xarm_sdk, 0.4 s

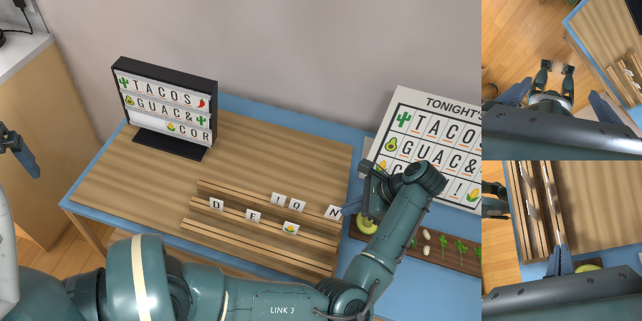R 177 -685 136, 27 37 -89, 82 -58 1, 1. L 288 -7 380, 0 0 -100, 0 -100 0, 110. Base. Camera -98 -272 832, 56 -23 -80, -30 -95 7
right.set_servo_cartesian([177.2, -685.4, 136.1, 179.6, -26.9, 54.8])
right.set_gripper_position(10)
left.set_servo_cartesian([288.4, -7.3, 379.6, 179.9, 0.0, 0.1])
left.set_gripper_position(850)
base.move(0.0, 0.0, 0.0)

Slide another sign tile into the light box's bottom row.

right.set_servo_cartesian([261.5, -640.1, 150.0, 179.7, -26.9, 54.8])
right.set_gripper_position(2)
left.set_servo_cartesian([288.6, -7.2, 379.5, 179.9, 0.0, 0.1])
base.move(0.1, 0.1, 0.0)
